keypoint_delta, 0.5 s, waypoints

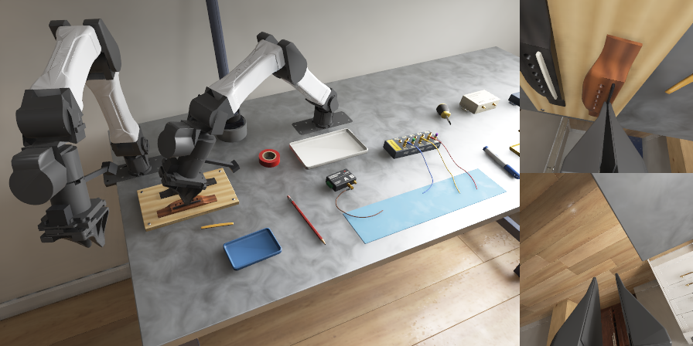R -312 556 408, 5 93 -37, 100 -4 3, 22. L -181 663 608, -48 85 -19, 40 2 -92, 2. Camera 699, 0 68 73, 100 0 0

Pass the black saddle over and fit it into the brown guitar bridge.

R500500500504500500495500500 L496497498504503507508504499
